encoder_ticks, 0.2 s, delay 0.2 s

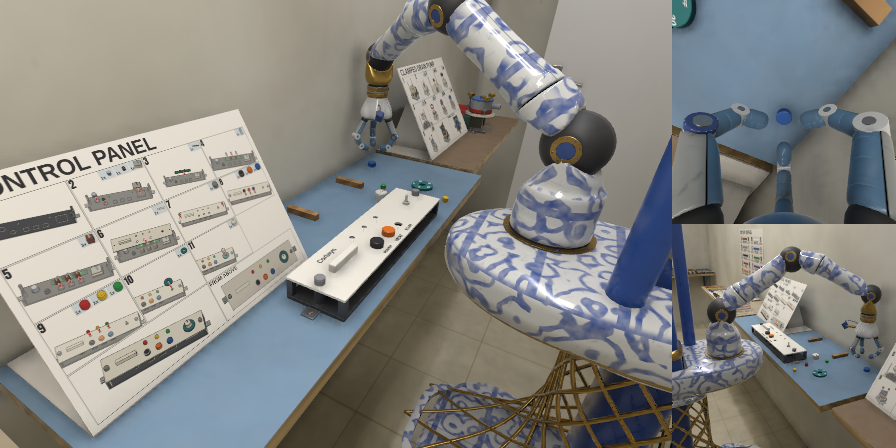R joints 13 49 -26 74 22 63 -43, 556 -269 62, -1 1 -100, 100 2 -1, 39, tips 0 -27 132, 24 13 132, -24 14 132. Torso joints 527. Base. Camera 72 783 433, 44 -76 -48, -86 -51 3
2198,2605,1748,2885,2298,2767,1560,39,0,-27,132,24,13,132,-24,14,132,527,0,0,2048

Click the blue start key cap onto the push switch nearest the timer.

2223,2658,1759,2847,2313,2741,1563,39,0,-28,132,24,13,132,-24,13,133,527,0,0,2048
